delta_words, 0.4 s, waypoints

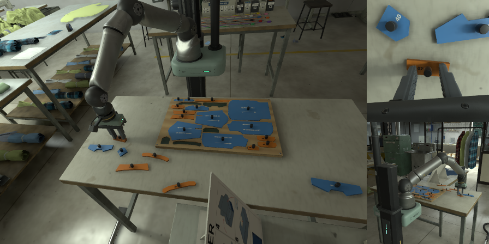R -364 595 538, -1 100 0, -99 0 16, 33. Base. Camera 616, -9 71 70, 99 12 0

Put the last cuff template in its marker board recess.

R right 1 up 4 close 33 B500500500
